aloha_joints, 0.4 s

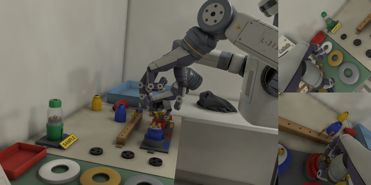R joints 99 14 -108 120 57 -97 129, 457 -19 857, 5 -2 -100, 93 -36 6, 11, tips 17 28 106, 18 64 107, 7 44 67, -10 41 59, -22 41 53. L joints 113 95 -86 124 94 -78 16, 415 385 1034, 0 0 -100, -97 26 0, 60, tips 15 -9 125, 24 -84 126, 6 -84 126, -10 -40 66, -22 -39 59. Torso joints 600. Camera 374 938 1171, 17 -96 -21, -98 -20 9
[1.971, 1.661, -1.499, 2.169, 1.637, -1.354, 0.282, 0.62, 0.015, -0.009, 0.125, 0.024, -0.084, 0.126, 0.006, -0.084, 0.126, -0.010, -0.040, 0.066, -0.022, -0.039, 0.059, 1.720, 0.252, -1.888, 2.098, 0.997, -1.693, 2.245, 0.12, 0.017, 0.028, 0.106, 0.018, 0.064, 0.107, 0.007, 0.044, 0.067, -0.010, 0.041, 0.059, -0.022, 0.041, 0.053, 0.600]

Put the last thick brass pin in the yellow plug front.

[1.971, 1.659, -1.498, 2.170, 1.637, -1.355, 0.284, 0.62, 0.015, -0.010, 0.125, 0.023, -0.084, 0.125, 0.006, -0.084, 0.126, -0.010, -0.040, 0.066, -0.022, -0.039, 0.059, 1.773, 0.286, -1.868, 2.115, 1.036, -1.675, 2.201, 0.11, 0.017, 0.029, 0.106, 0.018, 0.064, 0.107, 0.007, 0.044, 0.073, -0.010, 0.041, 0.065, -0.022, 0.040, 0.057, 0.600]
